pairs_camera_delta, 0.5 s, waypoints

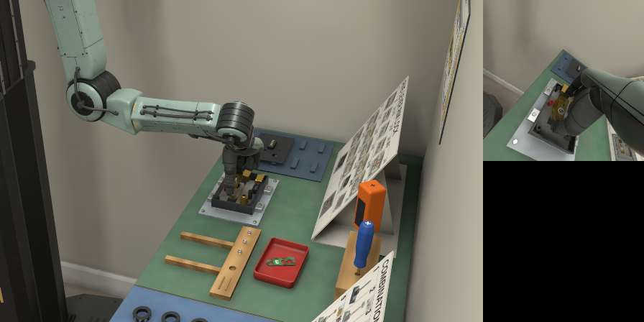R -16 45 1553, -9 84 54, 29 -49 82, 39, tips 19 15 149, 20 94 150, 8 53 80, -13 51 71. Base. Camera 899, 4 -86 -52

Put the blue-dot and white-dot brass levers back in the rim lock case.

position x=+4 y=-1 z=+8 rotation rx=+0.5 ry=-0.7 rz=-0.7 grip=-16 thumb thumb_x=+0 thumb_y=+5 thumb_z=+0 index index_x=+0 index_y=-6 index_z=-1 middle middle_x=+0 middle_y=+0 middle_z=+0 ring ring_x=+0 ring_y=-1 ring_z=+1 | base forward=+0 left=+0 turn_left=+0.0
